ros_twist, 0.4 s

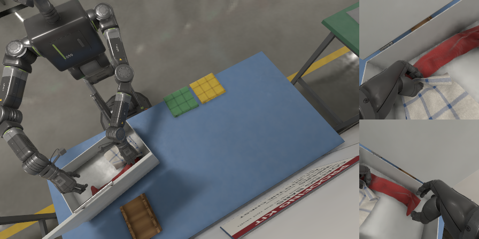R 669 -262 1032, -3 14 -99, 98 19 0, 48, tips 15 16 124, 23 78 125, 6 78 125, -10 40 66, -21 39 59. L 639 -44 885, -10 -19 -98, -97 -18 14, 0, tips 15 -42 123, 25 -54 125, 6 -55 124, -10 -43 56, -22 -42 51. Base. Camera 1014 163 2019, -36 13 -92, 49 87 -6

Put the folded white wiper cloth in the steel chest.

right_twist: {linear: {x: 0.000, y: 0.000, z: 0.000}, angular: {x: 0.00, y: 0.00, z: 0.00}}
right_gripper: {position: 0.048}
right_thumb: {thumb_x: 0.000, thumb_y: 0.000, thumb_z: 0.000}
right_index: {index_x: 0.000, index_y: 0.000, index_z: 0.000}
right_middle: {middle_x: 0.000, middle_y: 0.000, middle_z: 0.000}
right_ring: {ring_x: 0.000, ring_y: 0.000, ring_z: 0.000}
right_little: {little_x: 0.000, little_y: 0.000, little_z: 0.000}
left_twist: {linear: {x: 0.021, y: 0.004, z: -0.010}, angular: {x: -0.01, y: 0.05, z: -0.06}}
left_gripper: {position: 0.000}
left_thumb: {thumb_x: 0.000, thumb_y: 0.000, thumb_z: 0.000}
left_index: {index_x: 0.000, index_y: 0.000, index_z: 0.000}
left_middle: {middle_x: 0.000, middle_y: 0.000, middle_z: 0.000}
left_ring: {ring_x: 0.000, ring_y: 0.000, ring_z: 0.000}
left_little: {little_x: 0.000, little_y: 0.000, little_z: 0.000}
cmd_vel: {linear: {x: 0.000, y: 0.000}, angular: {z: 0.000}}
